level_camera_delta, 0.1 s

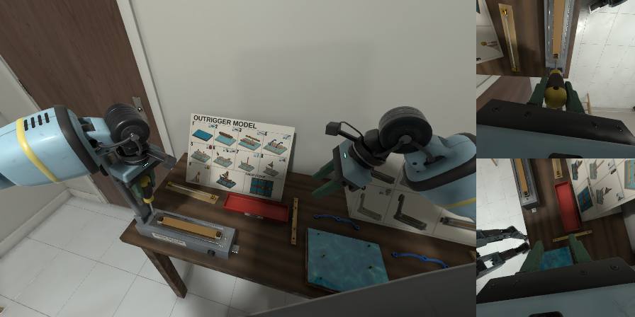R 205 371 325, -44 89 14, 30 0 95, 50. L -258 410 348, -15 99 4, -43 -2 -90, 33. Base. Head -10 41. Camera 642, 0 66 75, 100 0 0

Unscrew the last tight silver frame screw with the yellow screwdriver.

R500500500 L502500501491553502467 B500500500 E500500
